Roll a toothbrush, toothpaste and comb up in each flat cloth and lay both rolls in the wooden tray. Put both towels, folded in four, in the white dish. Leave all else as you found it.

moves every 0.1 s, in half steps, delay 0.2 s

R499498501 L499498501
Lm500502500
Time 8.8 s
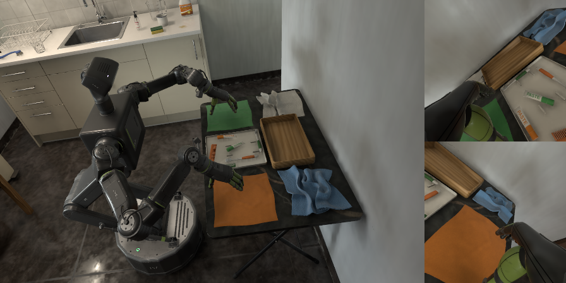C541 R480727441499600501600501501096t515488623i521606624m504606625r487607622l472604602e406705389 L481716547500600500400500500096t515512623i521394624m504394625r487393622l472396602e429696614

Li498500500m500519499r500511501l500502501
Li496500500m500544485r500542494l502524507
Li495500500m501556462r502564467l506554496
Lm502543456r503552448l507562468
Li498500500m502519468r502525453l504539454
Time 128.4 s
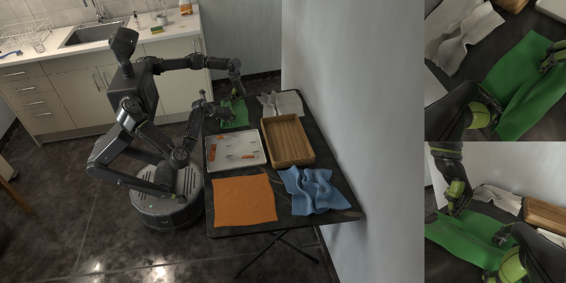C541 R481753582505592539600493505056t515512624i524582625m506582625r490540566l479539559e428733492 L492751616441581499421443520000t515445620i523453624m505462620r490457556l478458551e443708671

hold
hold
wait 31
L501482501498498496500t504483489i497511494m499505496
L504468501496494493500t503493496i499503498m500497500r500501502l500501501e498482514
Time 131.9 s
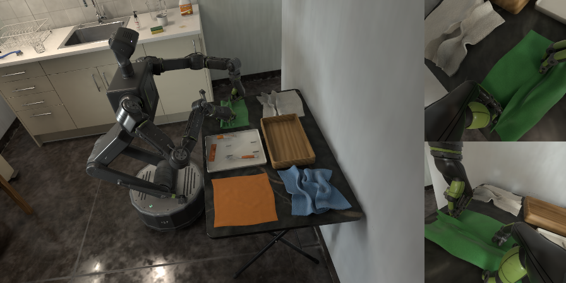C541 R481753582505592539600493505056t515512624i524582625m506582625r490540566l479539559e428733492 L492751616441581499421443520000t515445620i523453624m505462620r490457556l478458551e443708671

L504464501493492490500t501513502i501492500m501486503r500501504l501502505e496482519
L501468501493492490500t503520504i503484502m501474507r500502505e493490519
L499472501494492492500t502522505i502485502m501477506r500501504l500501504e492496517
L496476502495492490500t500522507i501489503m501484507
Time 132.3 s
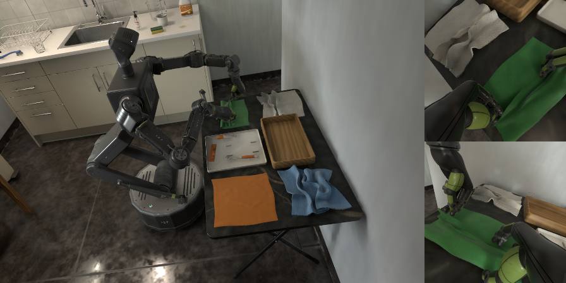C541 R481753582505592539600493505056t515512624i524582625m506582625r490540566l479539559e428733491 L493745617446584494417448519000t514444618i522452623m505460618r490458559l479460554e442705675

L493482502491492486500t500534507i502480503m501475508r500500502l500500502
L487486499488490483500t499545507i503468504m500462510r500500502
L479488499487488482500i503466505l500500502
L474488498487488482500t498537505i500476503r500500502
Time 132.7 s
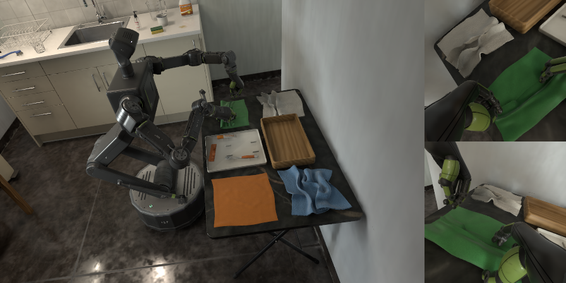C541 R481753582505592539600493505056t515511624i524582625m506582625r490540566l479539559e428733491 L492741617454588486411457516000t515445616i523449621m505457615r490459563l478460557e439706681

L467490497487490482500t499515500i499491500m500487501
L465490497487490482500t500507500m500493500r500500502l501500501
L463492495487490482500r500501501
L463492493488490483500t501501500r500501501l501501501
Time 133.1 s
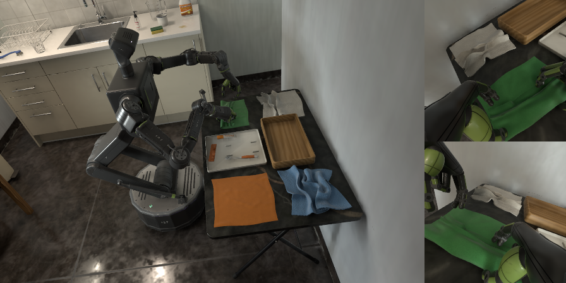C541 R481753582505592539600493505056t515511624i524582625m506582625r490540566l479539559e428733491 L487739616469591474405471512058t514490624i524416626m505418626r490459565l478460559e431709690

L463494493488488483500t501500501i499500499m501500499
L467496494490490482500
L469500492492494485500
L473504491497498486500
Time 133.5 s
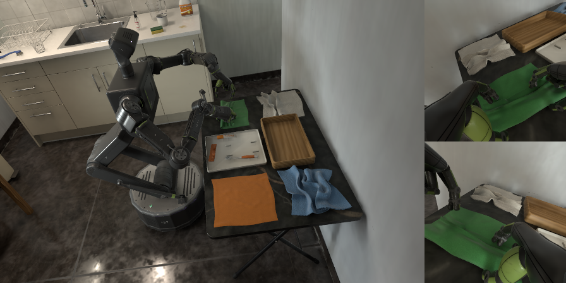C541 R481753582505592539600493505056t515511624i524582625m506582625r490540566l479539559e428733492 L480738614484592463401485505063t515492624i524415626m506415625r490460566l479461560e423712697

L474508489500500489500
L474510489500502489500
L476512488500500489500
L477512489500500489500
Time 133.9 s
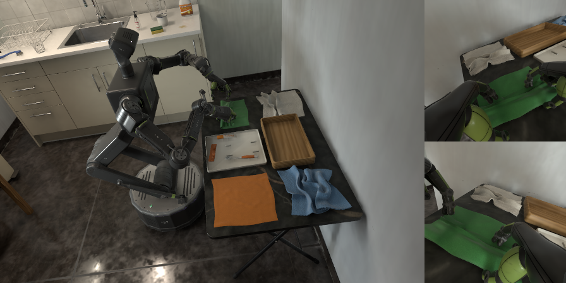C541 R481753582505592539600493505056t515511624i524582625m506582625r490540566l479539559e428733492 L475739612494592461400495504062t515492625i523415625m506415625r490460566l479461560e420714700

L486508492
L494502497500500497500
hold
hold
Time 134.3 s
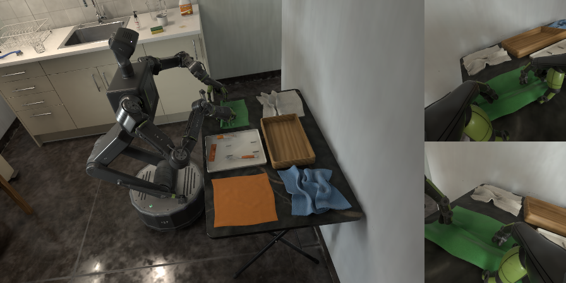C541 R481753582505592539600493505056t515511624i524582625m506582625r490540566l479539559e428733492 L471742611500592461400502504062t515492625i523415625m506415625r490460566l479461560e418716700

hold
L510506495
L521514492
L524518492
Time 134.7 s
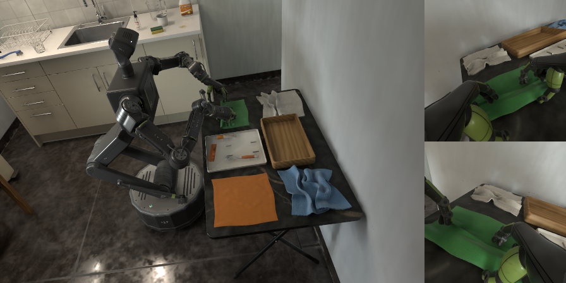C541 R481753582505592539600493505056t515511624i524582625m506582625r490540566l479539559e428733492 L472742610500592460400502504062t515492625i523415625m506415625r490460566l479461560e418717700

L522516491
L520512491501500499500
L517510491
L513510493500500497500
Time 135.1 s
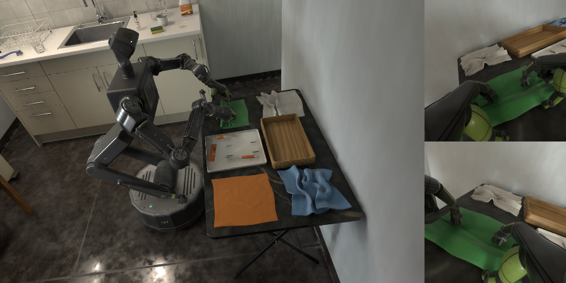C541 R481753582505592539600493505056t515511624i524582625m506582625r490540566l479539559e428733492 L478746608500592461400502504062t515492625i523415625m506415625r490460566l479461560e420719697

L513512495
L508512497500500494500
L504514498500500494500
L503514500500500494500
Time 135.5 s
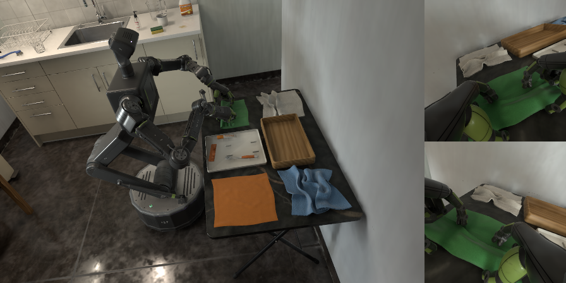C541 R481753582505592539600493505056t515511624i524582625m506582625r490540566l479539559e428733492 L481749607502592461400504504062t515492625i523415625m506415625r490460566l479461560e421721695

L503512500
hold
L499500499
hold
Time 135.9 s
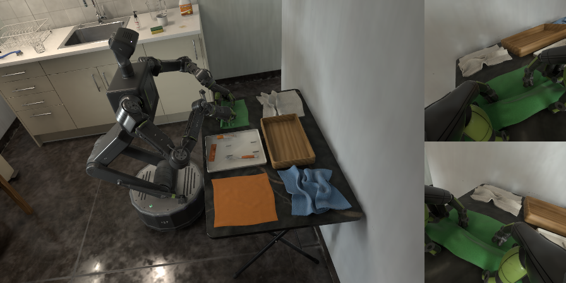C541 R481753582505592539600493505056t515511624i524582625m506582625r490540566l479539559e428733492 L482752607504592461400507504062t515492625i523415625m506415625r490460566l479461560e420723695

hold
Lt500499499
Rt500505500i500495500m500495500 L499498499500500497500t500496500i500505500m500505500
Lt500495500
R500498500499500499500i500495500m500495500 Lt500495500i500505500m500505500
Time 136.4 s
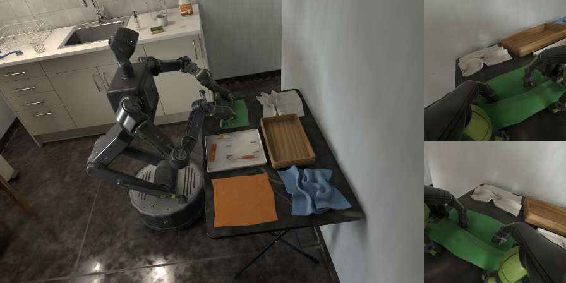C541 R481753582505592539600493505056t515511624i524582625m506582625r490540566l479539559e428733492 L482752607505592461400507504062t515492624i523415625m506415625r490460566l479461560e420723695

Rt500504500i500495500m500495500 Lt500495500i500505500m500505500
R499498499500500497500t500504500i500495500m500495500 Lt500496500i500505500m500505500
Ri500495500m500495500 L499500499501500499500t500496500i500505500m500505500
R497498500t500504500i500495500m500495500 L499498499500500497500t500496500i500505500m500505500
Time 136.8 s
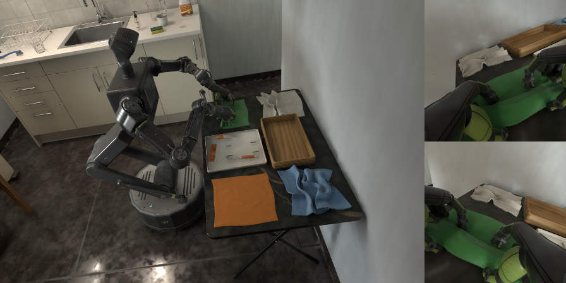C541 R481753582505592539600492505044t515517624i524576626m506575625r490540566l479539559e428733492 L482752607505592461400508504050t515486624i523421625m506422625r490460566l479461560e420723695

Rt500504500i500495500m500495500 Lt500496500i500505500m500505500
Rt500505500i500495500m500495500 Lt500496500i500505500m500505500
R499498499501500499500t500502500i500494500m500495500 L497500500501500499500t499500500i500505500m500505500
R499498499500500497500t499500500i500494500m500494500 Li500505500m500506500
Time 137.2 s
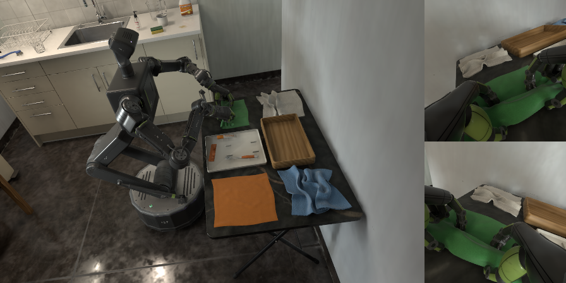C541 R481753582506592539600491505035t515520625i524570626m506570625r490540566l479539559e428733492 L482752607506592461400509504042t516484625i523428625m506426625r490460566l479461560e420723695

Ri500493500m500494500 Li500505500
R497500500i500493499m500494499 L499500499500500497500i500505500m500507499
Ri500493499m500493499 Li500505500m500504499
R497502500501500499500i500493499 Li500505500m500501499
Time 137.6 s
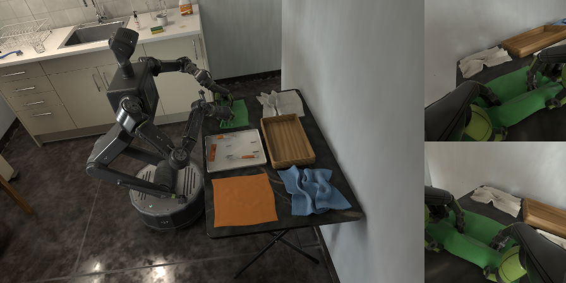C541 R481753582507592539599490505031t515518625i524564626m506565626r490540566l479539559e428733491 L482752607507592461401510504039t515485625i523433625m506429626r490460566l479461560e419723695

Rm500494500 Lt500498500i500505500
Ri499495500m500495500 Li500505500
R500500500499500499500i499495500m500495500 Li500506500
Ri499495500m500494500 Li500507500
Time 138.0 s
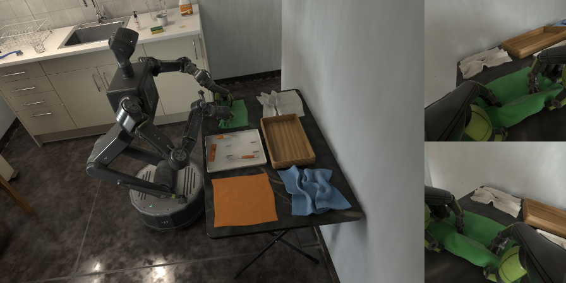C541 R481753582508592539599490505024t515519625i524558625m506558626r490540566l479539559e427734491 L482752607508592461401511505037t515486625i524438626m506430626r490460566l479461560e419723695

Ri500494500m500494500 Li500507499
R499502499i500493499m500494499 Li499509499
Ri500493498m500498498 Li499509499
Rt500510499i499496499m500496498 Li499508499
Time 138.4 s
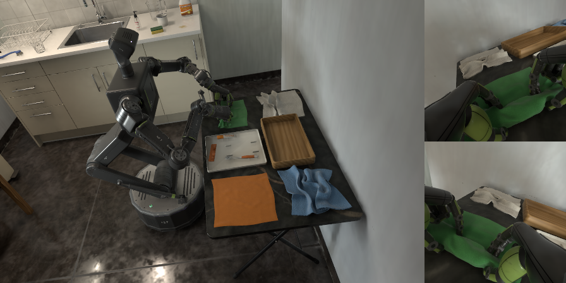C541 R481752582508592539599489505021t515518625i524553626m506555627r490540566l479539559e428734491 L482752607508592461401511505035t515486625i525443626m506430625r490460566l479461560e419723695

Rt500515498i499497499m499494498r500500498l500500498 Lt500494500i499504499m500502500
Rt501518497i498495498m499493497r500500497 Lt500489499i498505498m500504499r500500499l500500499
Rt500515497i498493498m499492497l501500497 Lt500487499i498505498m500505499r500500497l500500497
Rt500515497i498492497r500500497 Lt500487499i499505498m500505499
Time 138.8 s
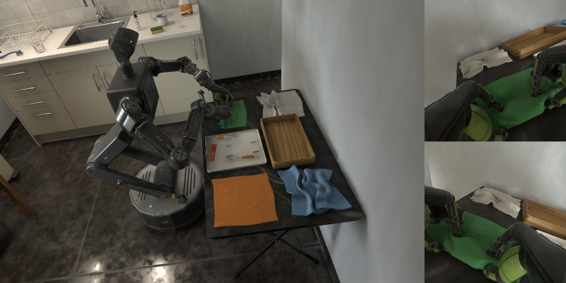C541 R481752582508592539599489505013t516523625i524550626m506551626r490540565l479539558e428733491 L482751607508592461401511504032t515487625i524449626m506430625r490460566l479461560e419723695

Rt500516497m500492497r500500497l501500498 L499506501t500488499i500504499r500500497
Rm499492497l500500498 Lm500504499r500500497l500499498
Rt500516496i499496498m499491496r500500497l500500498 Lt500489499i500501500m500505499
Rt499512497i499498499m499491496l500500498 Li499503499m499506499r500499498l500499498
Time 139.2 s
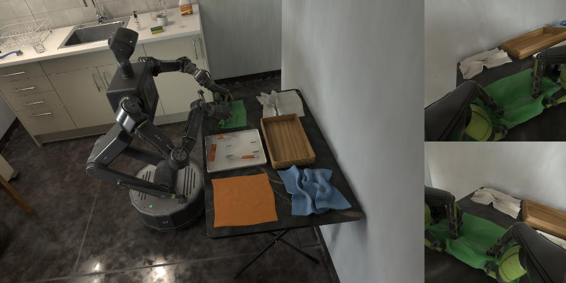C541 R481752582509592539599488505008t516525625i523544624m507552626r490540561l479539556e428733491 L481751607508591460401511505022t516480625i523454624m507433625r490460563l479461557e419723696

Rt499509498i500501500m500493497r499501498l500501498 L499508501t499490498i499504498m499507498l500499498
Rl500501499 Lt499491498m499508498r500499498e499498501
Rr499502500 Lt499490498i499504498l500499498
Rl500500501 Lt499490498m500508498r499499498l500499498
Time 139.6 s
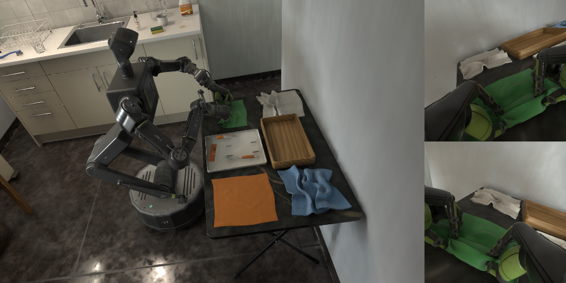C541 R481751582509592539599488505003t516527624i522542623m507549626r490540559l479540553e428733491 L481751607508591460401511505017t517476624i524454624m506433625r490459560l478460554e419723696

Rr500501501 Lt499490498i498503499r499499498
Lr500499498l500500498
Lt500491498m499508497r500499498l500500499
Lt500491498
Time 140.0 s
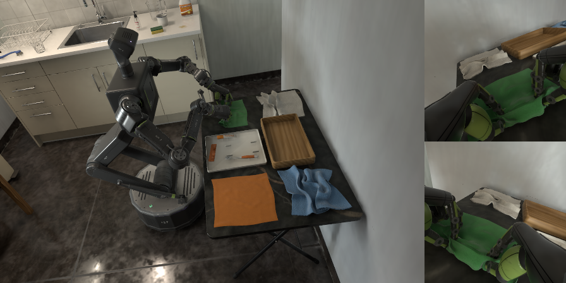C541 R481751582509591539599488505003t516528625i522542622m507550626r490542559l478540554e428733491 L481751607508591460401511505012t516472624i523456623m507435626r490458558l478458552e419722696

Lt500491498
Lr500499499
hold
Li500502499
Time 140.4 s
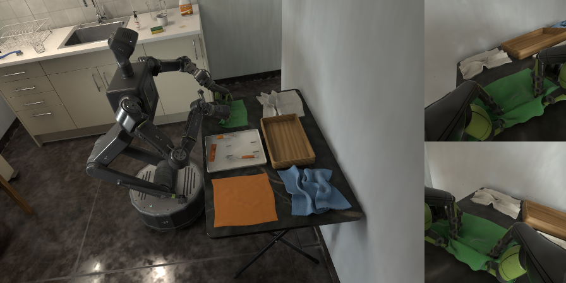C541 R481751582509591539599488505003t516528624i522542622m507549626r490542559l478540554e428733491 L481751607508591460401511505011t515472624i522457623m506436626r490457556l478459551e419722696

hold
hold
Lt501490498m500508498
hold
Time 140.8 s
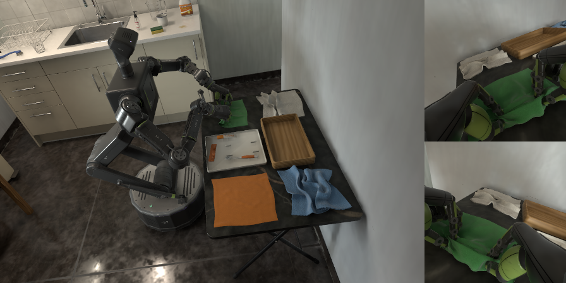C541 R481751582509591539599488505003t516528624i522542622m507549626r490542559l478540554e428733491 L481751607508591460401511505011t515472624i523457623m506436625r490457556l478458551e419722696

hold
Lm500509497
hold
Lt500490497
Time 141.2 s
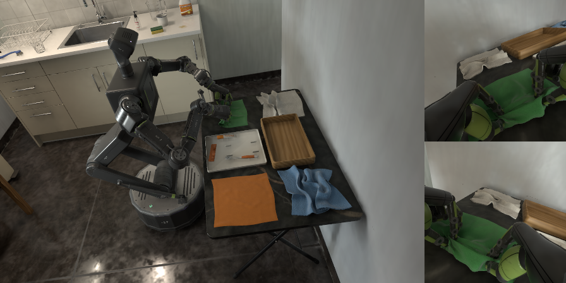C541 R481751582509591539599488505003t516528624i522542622m507549626r490542559l478540554e428733491 L481751607508591460401511505010t516472624i523457623m506437626r490457556l478458551e419722696

hold
hold
hold
hold
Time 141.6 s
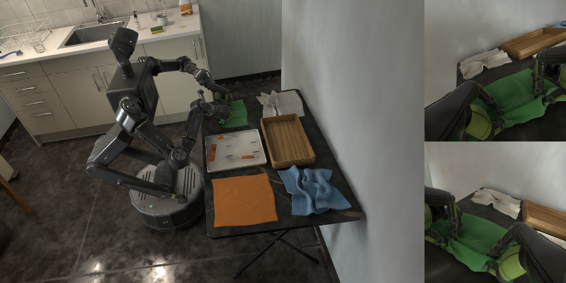C541 R481751582509591539599488505003t516528624i522542622m507549626r490542559l478540554e428733491 L481751607508591460401511505010t515471624i523457623m507437626r490457556l478458551e419722696

hold
hold
hold
hold
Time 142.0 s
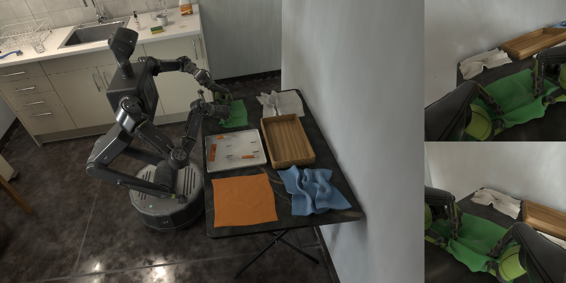C541 R481751582509591539599488505003t516528624i522542622m507549626r490542559l478540554e428733491 L481751607508591460401511505009t515471623i523457623m507437626r490457556l478458551e420722696

hold
hold
hold
hold
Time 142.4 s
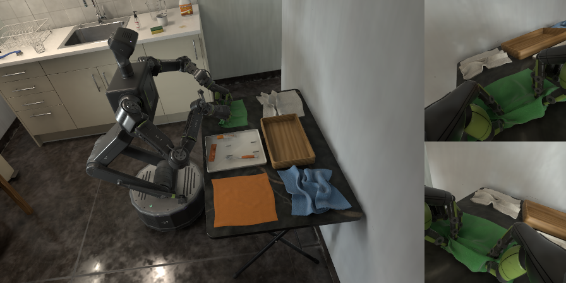C541 R481751582509592539599488505003t516528624i522542622m507549626r490542559l478540554e428733491 L481751607508591460401511505009t515471623i523457623m507437626r490457556l478458551e419722696

hold
hold
hold
hold
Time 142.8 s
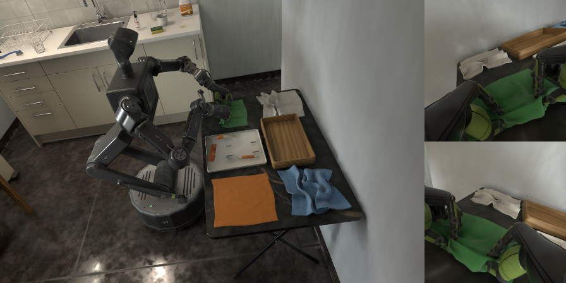C541 R481751582509591539599488505003t516528624i522542622m507549626r490542559l478540554e428733491 L481751607508591460401511505009t515471623i523457623m507437626r490457556l478458551e419722696

Lt501490498
hold
hold
hold
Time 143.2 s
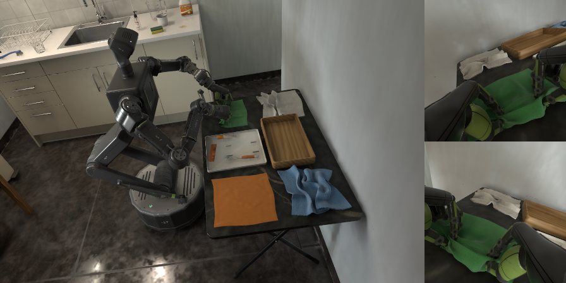C541 R481751582509591539599488505003t516528624i522542622m507549626r490542559l478540554e428733491 L481751607508591460401511505009t515471623i523457623m507437626r490457556l478458551e419722696

hold
hold
hold
hold
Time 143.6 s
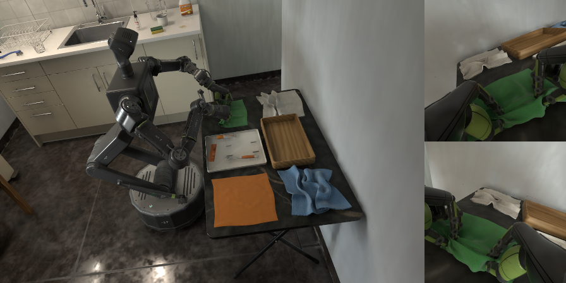C541 R481751582509592539599488505003t516528624i522542622m507549626r490542559l478540554e428733491 L481751607508591460401511505009t515471624i523457623m507437626r490457556l478458551e419722696

hold
hold
hold
hold
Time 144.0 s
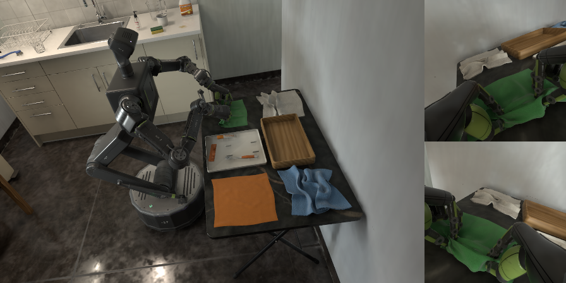C541 R481751582509591539599488505003t516528624i522542622m507549626r490542559l478540554e428733491 L481751607508591460401511505009t515471624i523457623m507437626r490457556l478458551e419722696

hold
hold
hold
hold
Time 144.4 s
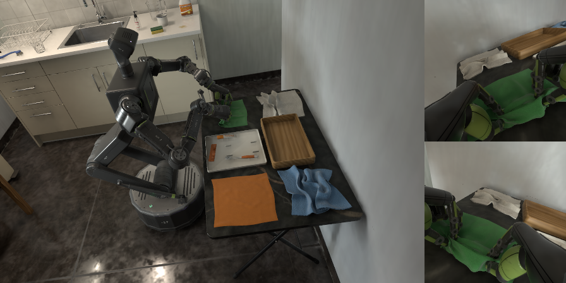C541 R481751582509591539599488505003t516528624i522542622m507549626r490542559l478540554e428733491 L481751607508591460401511505009t515471624i523457623m507437626r490457556l478458551e419722696

hold
hold
hold
hold
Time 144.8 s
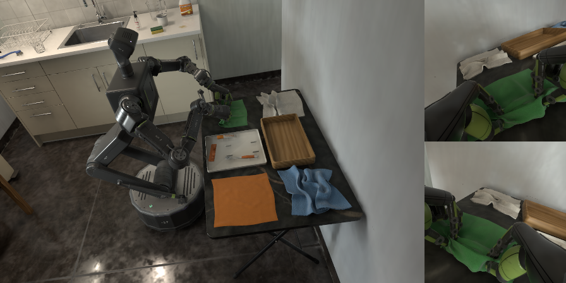C541 R481751582509591539599488505003t516528624i522542622m507549626r490542559l478540554e428733491 L481751607508591460401511505009t515471624i523457623m507437626r490457556l478458551e419722696

hold
hold
hold
hold
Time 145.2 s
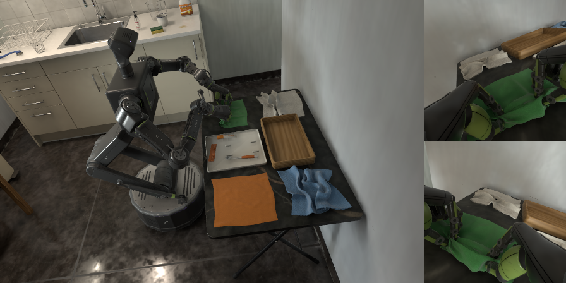C541 R481751582509591539599488505003t516528624i522542622m507549626r490542559l478540554e428733491 L481751607508591460401511505009t515471624i523457623m507437626r490457556l478458551e419722696

hold
hold
hold
hold
